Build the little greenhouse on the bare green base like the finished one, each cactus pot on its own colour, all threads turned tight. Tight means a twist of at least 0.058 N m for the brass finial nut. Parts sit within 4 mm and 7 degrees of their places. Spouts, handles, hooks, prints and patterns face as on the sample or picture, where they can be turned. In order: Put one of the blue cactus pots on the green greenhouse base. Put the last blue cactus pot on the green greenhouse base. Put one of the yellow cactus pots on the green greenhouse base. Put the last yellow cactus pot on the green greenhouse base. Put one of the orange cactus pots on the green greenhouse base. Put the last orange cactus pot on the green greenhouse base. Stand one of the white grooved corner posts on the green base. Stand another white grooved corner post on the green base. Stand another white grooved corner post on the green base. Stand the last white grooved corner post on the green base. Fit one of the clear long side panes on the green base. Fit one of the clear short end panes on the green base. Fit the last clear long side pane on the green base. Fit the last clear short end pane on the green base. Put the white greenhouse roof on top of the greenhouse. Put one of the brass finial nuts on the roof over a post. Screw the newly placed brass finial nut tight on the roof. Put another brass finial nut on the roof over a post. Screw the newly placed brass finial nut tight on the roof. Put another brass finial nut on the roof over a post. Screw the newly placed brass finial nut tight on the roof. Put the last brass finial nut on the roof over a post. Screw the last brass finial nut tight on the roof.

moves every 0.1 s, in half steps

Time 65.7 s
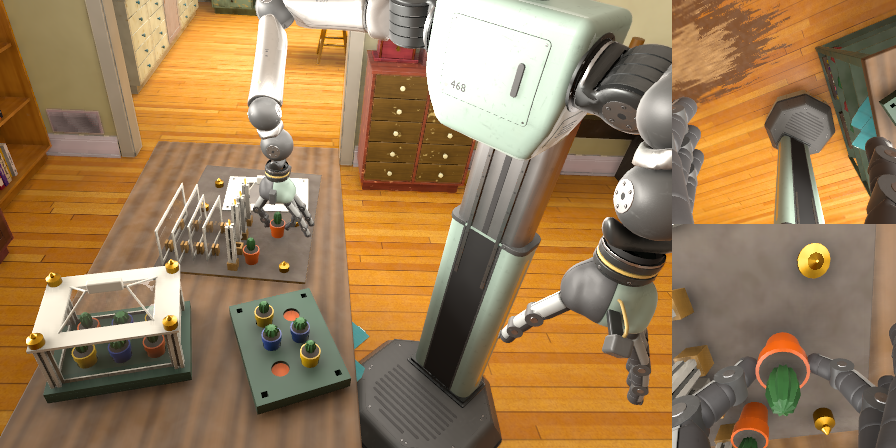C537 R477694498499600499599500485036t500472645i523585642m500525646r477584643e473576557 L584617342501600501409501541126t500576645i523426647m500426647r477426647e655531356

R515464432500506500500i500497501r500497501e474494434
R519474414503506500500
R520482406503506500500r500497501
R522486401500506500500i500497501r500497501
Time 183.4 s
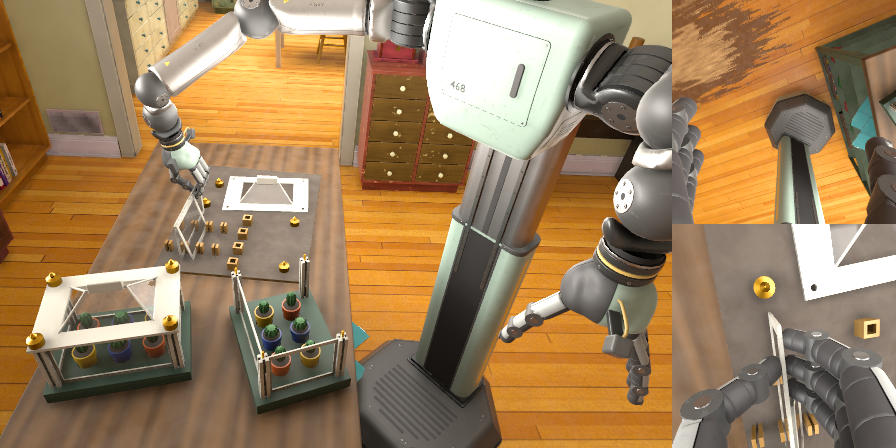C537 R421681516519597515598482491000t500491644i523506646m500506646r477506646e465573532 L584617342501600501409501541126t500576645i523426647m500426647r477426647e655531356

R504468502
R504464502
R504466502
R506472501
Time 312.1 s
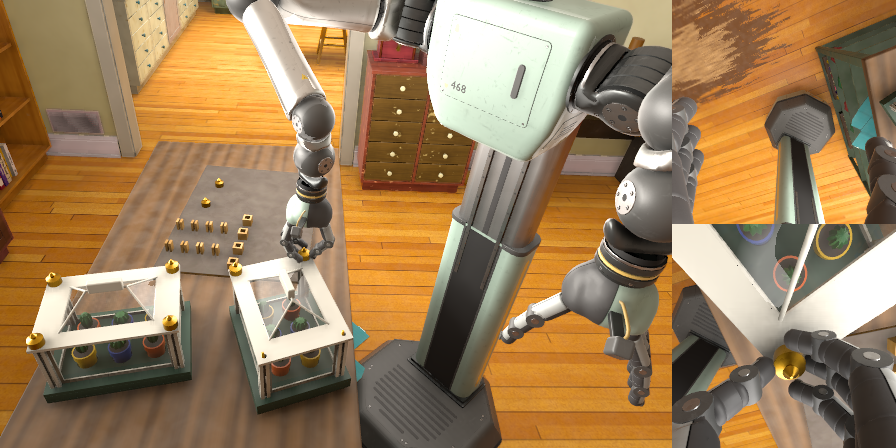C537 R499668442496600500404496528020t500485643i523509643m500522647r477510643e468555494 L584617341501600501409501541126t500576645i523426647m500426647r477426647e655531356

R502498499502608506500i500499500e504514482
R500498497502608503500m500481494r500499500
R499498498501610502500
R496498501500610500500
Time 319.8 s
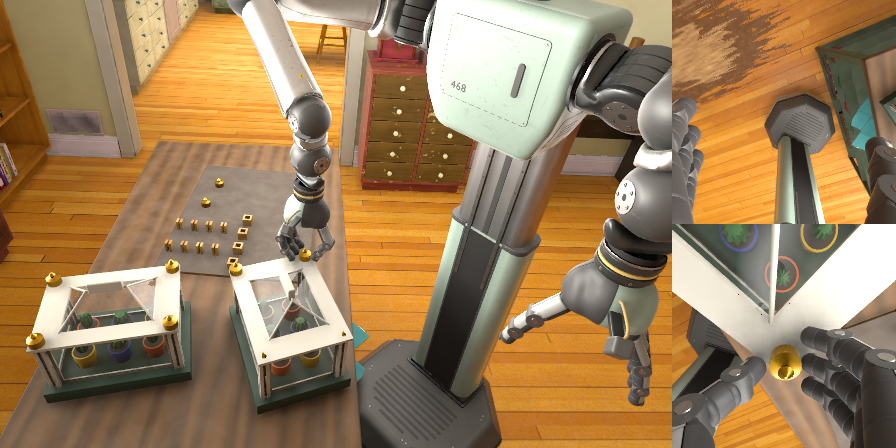C537 R499668442498600499405499530025t500478645i523520646m500520647r477519647e469553494 L584617341501600501409501541126t500576645i523426647m500426647r477426647e655531356

R504498502500486500500t500505500i500496500m500500499r500494499
Rt500499500i500496500m500501499
Rt500505498i500499499m500493498r500496499
Rt500513495i500495498m500489498r500494498
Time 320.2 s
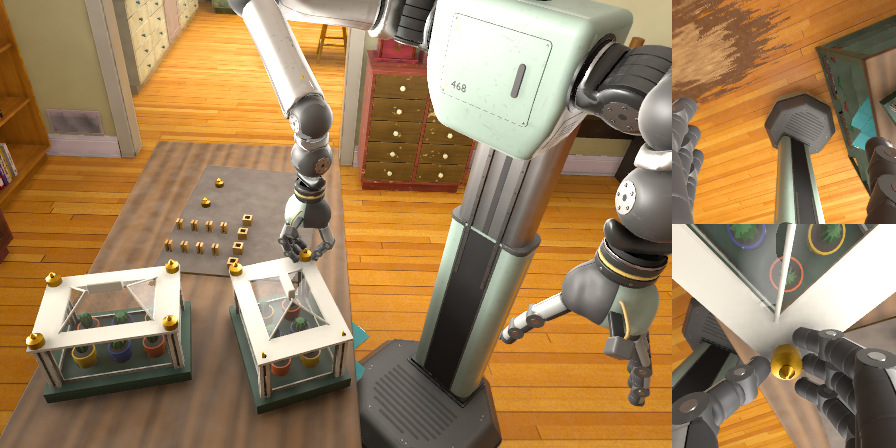C537 R499668442499600500404499529023t500481645i523515646m500521647r477514646e469553493 L584617341501600501409501541126t500576645i523426647m500426647r477426647e655531356

Rt500519492i500493497m500486497r500492497
R501500504500506500500t500517493m500487496
R501500502500528500500i500495499m500484495r500495499
R501498502500552503500m500482494r500497499
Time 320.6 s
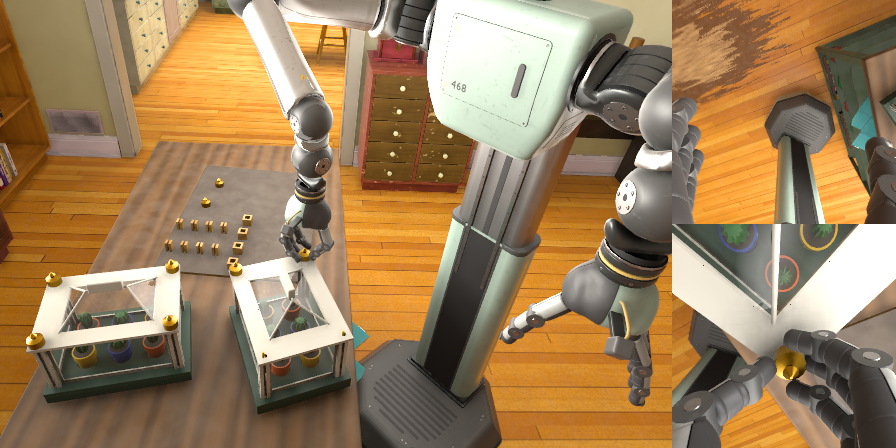C537 R499668441498600500410498543020t500485643i523509644m500523648r477507644e469554493 L585617341501600501409501541126t500576645i523426647m500426647r477426647e655531356

R501498502501562504500i500498500m500481494
R501500502502560503500
R498500501504558502500
R498500501504558502500
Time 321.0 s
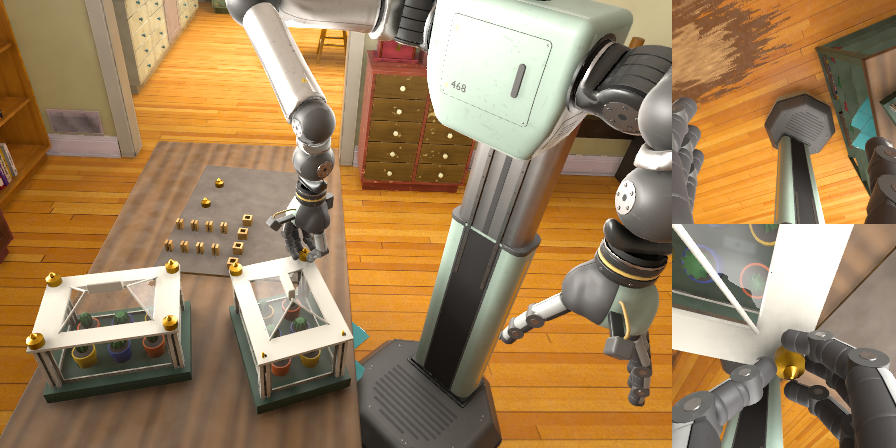C537 R499668441497600503434496575020t500485643i523507643m500523648r477506643e469556492 L584617341501600501409501541126t500576645i523426647m500426647r477426647e655531356

R498500501502558503500
R498498501501558502500e500506497
R498498504500558500500
R498498504499558498500
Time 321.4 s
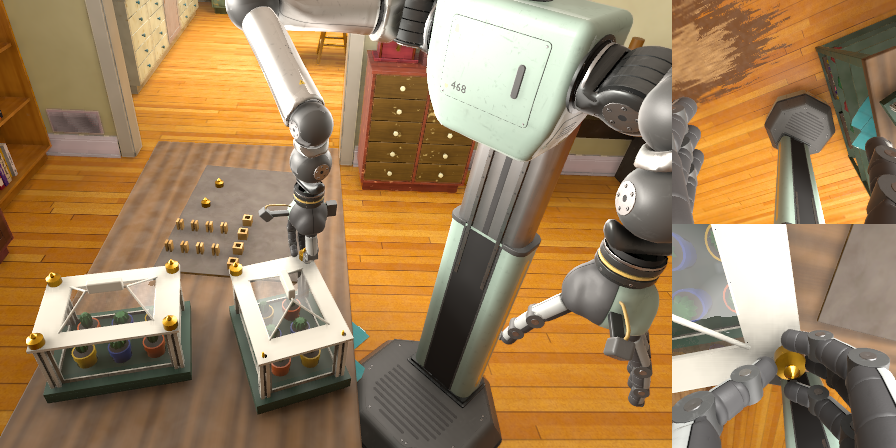C537 R499668441499600506477494597020t500485643i523507643m500523648r477506643e469558492 L584617341501600501409501541126t500576645i523426647m500426647r477426647e655531356

R498500504500558500500
R498500504500558500500t500513495i500499500m500480493r500499500
R498498504500558500500
R498498504500560500500
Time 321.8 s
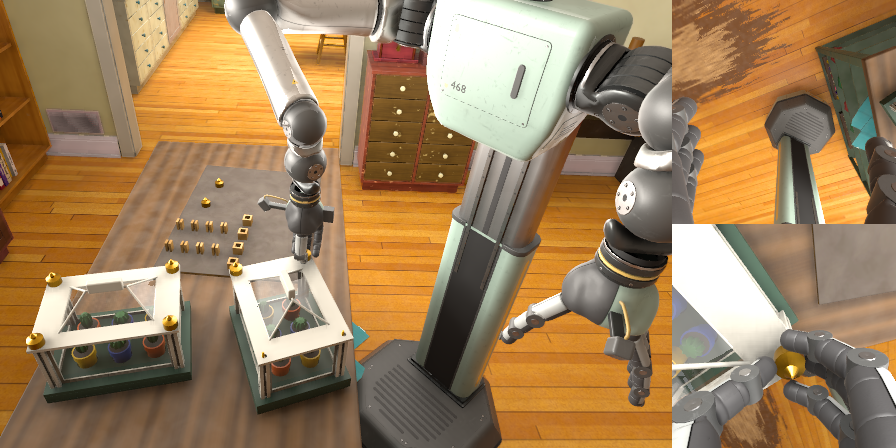C537 R498668441502600506520494598020t500485644i523507643m500523648r477505643e468561494 L584617341501600501409501541126t500576645i523426647m500426647r477426647e655531356

R498500504500560500500e494506512
R498500504500558500500
R499498506500556500500
R499498506500558500500
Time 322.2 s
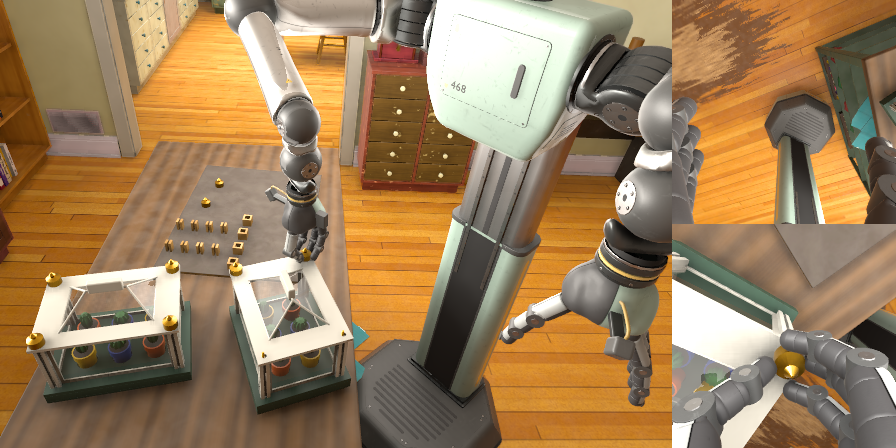C537 R497668441505600504560494580020t500485644i523506643m500523648r477505643e467563497 L584617341501600501409501541126t500576645i523426647m500426647r477426647e655531356

R498500507500558500500
R499500506500558500500m500479493
R499498506500558500500
R499498506500554500500
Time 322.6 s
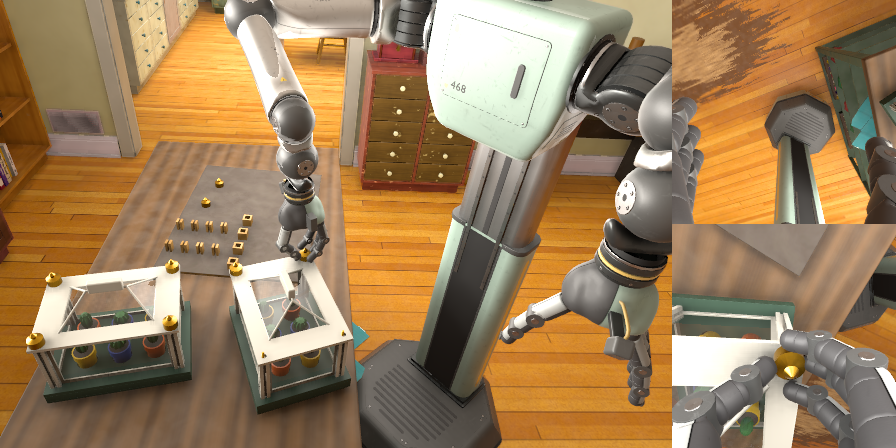C537 R497668442506600502588493547020t500485644i523506643m500523648r477505643e466566501 L584617341501600501409501541126t500576645i523426647m500426647r477426647e655531356

R499500506500542500500
R501500504500528500500e500500503
R501498502500494500500
hold
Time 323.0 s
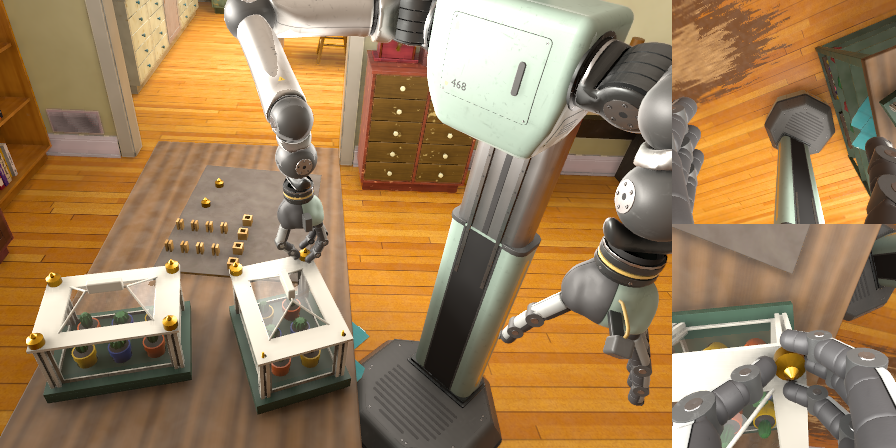C537 R497668442507600502592493538020t500485644i523506643m500523648r477505643e466566502 L584617341501600501409501541126t500576645i523426647m500426647r477426647e655530356

hold
hold
hold
R501498504498516501500
R499498506498534501500
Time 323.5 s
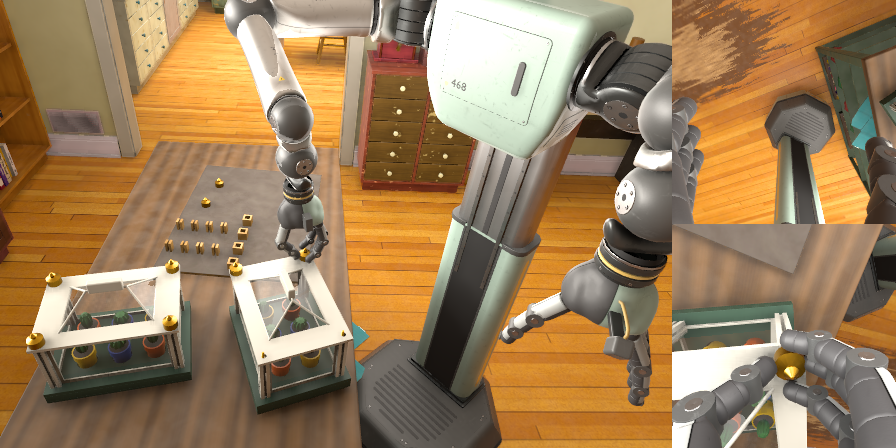C537 R497668442507600501594493534020t500485644i523506643m500523648r477505643e466566502 L584617341501600501409501541126t500576645i523426647m500426647r477426647e655530356

R499498506498542501500
R501498504498542501500t500513495m500478492
R501500502500528500500
hold
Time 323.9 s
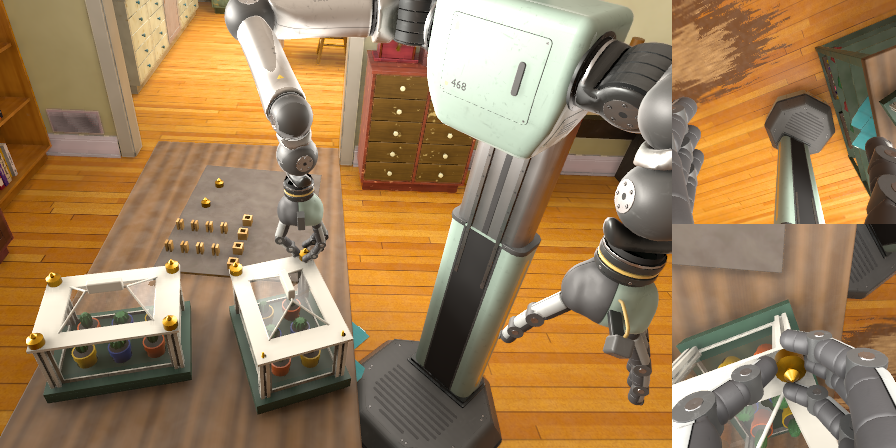C537 R497668443506600499599494509019t500486644i523506643m500523648r477505643e465568505 L584617341501600501409501541126t500576645i523426647m500426647r477426647e655530356

hold
R502498499498500501500t500509497m500483495r500499500
R503498500498500504500t500503499m500494499
R503498500t500500499m500501500r500501500
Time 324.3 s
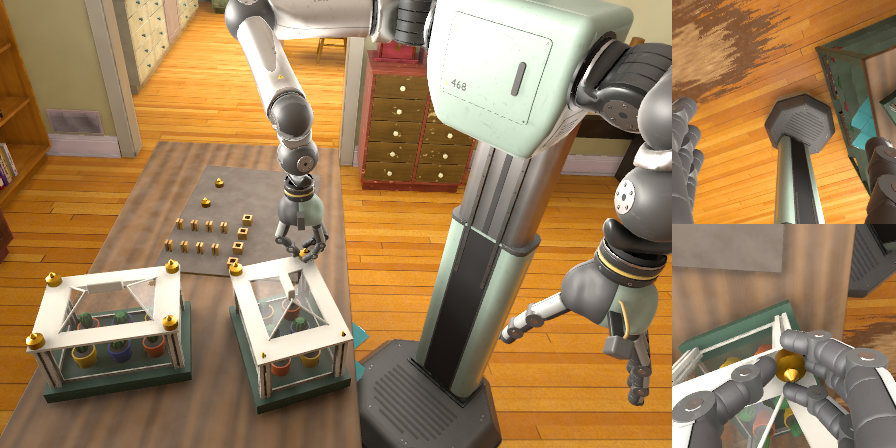C537 R497668443505600499600495508020t500485644i523506643m500523648r477505643e465568505 L584617341501600501409501541126t500576645i523426647m500426647r477426647e655530356

R504498499500500503500t500499500i500501500
R503496500500500503500i500502500m500501500r500502500
R504496502498500504500t500499500r500502500
R505498503498500504500t500498499i500504500m500503499r500504500
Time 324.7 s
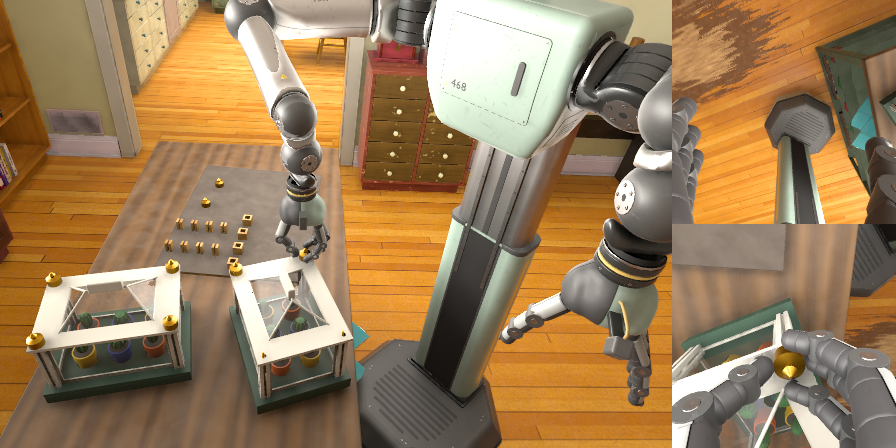C537 R497668442503600498600497508024t500483644i523508643m500525648r477506643e465568504 L584617341501600501409501541126t500576645i523426647m500426647r477426647e655530356

R504498505500500503500t500493500i500511502m500505499r500511502
R502498503t500489500i500515502m500506499r500516503
Rt500490500i500513502m500503499r500514502
Rt500495501i500509502m500500499r500510502
